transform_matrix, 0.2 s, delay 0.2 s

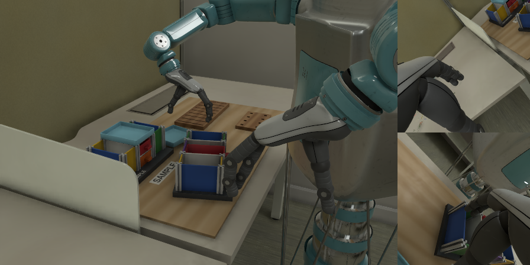R 380 -285 882, 2 8 -100, -85 53 3, 96, tips 15 -20 118, 21 108 122, 4 110 123. L 329 362 1021, 0 0 -100, -87 50 0, 96, tips 15 12 123, 21 -106 124, 4 -106 125. Base. Camera 482 743 1278, -11 -91 -40, -99 12 2
right matrix: -0.529 -0.848 0.018 0.380 -0.845 0.529 0.077 -0.285 -0.075 0.025 -0.997 0.882; gripper: 0.096; thumb: 0.015 -0.020 0.118; index: 0.021 0.108 0.122; middle: 0.004 0.110 0.123
left matrix: -0.501 -0.866 -0.005 0.329 -0.866 0.501 0.000 0.362 0.002 0.004 -1.000 1.021; gripper: 0.096; thumb: 0.015 0.012 0.123; index: 0.021 -0.106 0.124; middle: 0.004 -0.106 0.125
base: 0.000 0.000 0.000

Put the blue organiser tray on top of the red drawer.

right matrix: -0.665 -0.747 0.012 0.420 -0.746 0.665 0.016 -0.364 -0.020 0.002 -1.000 0.847; gripper: 0.094; thumb: 0.015 -0.004 0.123; index: 0.021 0.101 0.125; middle: 0.004 0.105 0.124
left matrix: -0.501 -0.865 -0.005 0.329 -0.865 0.501 0.000 0.362 0.002 0.004 -1.000 1.022
